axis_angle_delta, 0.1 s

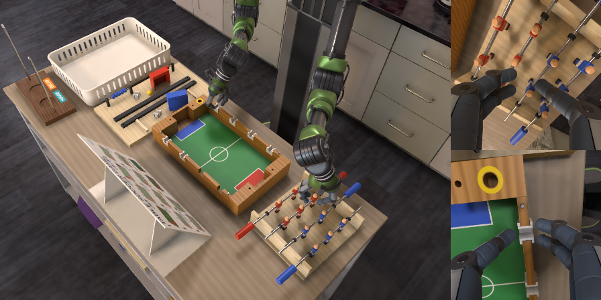R 425 -40 950, -4 -15 -99, -100 2 4, 25, tips 0 -22 145, 12 20 147, -12 21 147. L 537 524 1021, -1 -10 -99, -41 91 -9, 23, tips 0 21 145, 12 -20 147, -12 -20 147. Base. Camera 1176 781 2056, -43 -44 -78, -72 69 1

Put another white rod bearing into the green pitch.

right position: 0.8 -2.6 3.4; rotation: 0.07 -0.33 -0.94 2.9; gripper: 2.6; thumb: 0.0 0.0 0.0; index: 0.0 0.0 0.0; middle: 0.0 -0.1 0.0
left position: 0.0 0.0 0.0; rotation: 0.97 0.23 0.00 0.1; gripper: 2.4; thumb: 0.0 0.0 0.1; index: 0.0 0.0 0.0; middle: 0.0 0.0 0.0
